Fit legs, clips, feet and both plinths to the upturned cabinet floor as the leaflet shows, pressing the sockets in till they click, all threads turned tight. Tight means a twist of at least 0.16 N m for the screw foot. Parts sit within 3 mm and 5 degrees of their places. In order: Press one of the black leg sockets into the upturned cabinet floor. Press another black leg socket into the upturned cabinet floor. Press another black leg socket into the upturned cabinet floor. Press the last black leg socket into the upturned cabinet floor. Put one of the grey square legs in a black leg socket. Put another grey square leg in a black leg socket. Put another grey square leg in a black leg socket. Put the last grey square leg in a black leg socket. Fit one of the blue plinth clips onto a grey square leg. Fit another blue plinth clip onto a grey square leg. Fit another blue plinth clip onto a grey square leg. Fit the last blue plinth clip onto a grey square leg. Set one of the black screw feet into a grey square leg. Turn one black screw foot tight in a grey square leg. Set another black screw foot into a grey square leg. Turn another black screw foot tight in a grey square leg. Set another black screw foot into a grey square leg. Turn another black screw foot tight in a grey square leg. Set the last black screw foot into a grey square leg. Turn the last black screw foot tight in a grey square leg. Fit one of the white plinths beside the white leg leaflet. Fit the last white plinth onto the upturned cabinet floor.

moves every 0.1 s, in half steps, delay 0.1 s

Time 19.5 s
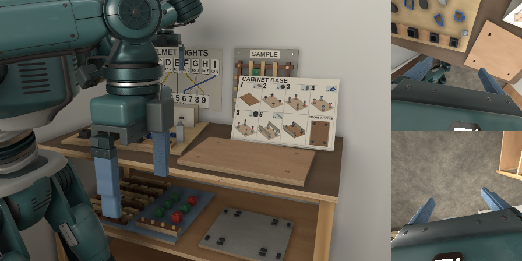C516 R481551351499600501537500593110e410505329 L470536573500600500596500473109e491482501

L455586516500500500460
L446598518500500500461
L444602519
L444604519
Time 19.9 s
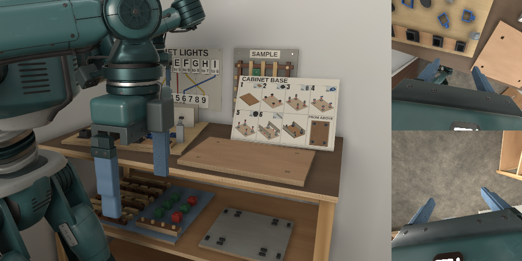C516 R481550351499600501537500593110e410505329 L460555576500600500596500473072e493486509

L444602519
L443602517
L443600517e492540580
L449592518
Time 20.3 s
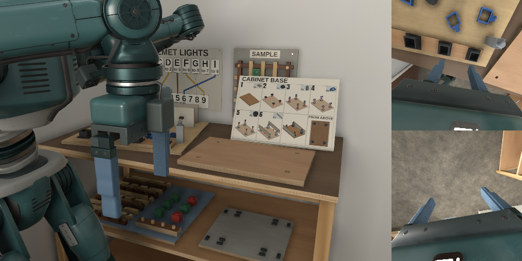C516 R481550351499600501537500593110e410505329 L448577580500600499596500473056e493492526

L455582516
L466562511
L478538507
L490518503501500502500
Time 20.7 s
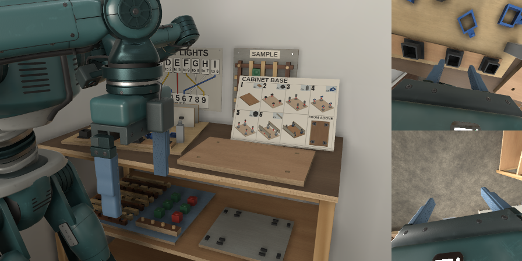C516 R481550351499600501537500593110e410505329 L439593583500600499596500473056e489500541

hold
hold
hold
hold
L498514497500498500500
